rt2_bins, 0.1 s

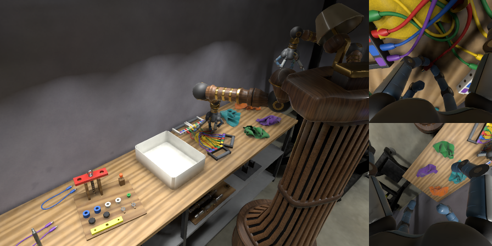R 567 -153 526, 0 0 -100, 88 47 0, 163, tips 0 -148 155, 80 0 179, 0 35 132, -80 0 179. L 650 343 17, -1 1 -100, -6 100 1, 165, tips 0 150 153, 16 0 178, 0 -34 132, -13 0 178. Base. Camera -901 1089 1170, 80 -26 -54, -28 -96 5

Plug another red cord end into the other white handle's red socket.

0 128 128 128 128 128 128 43 128 128 128 128 128 128 128 128 128 128 128 128 128 128 131 128 128 128 40 128 128 128 128 128 128 128 128 128 128 128 128 128 128 128
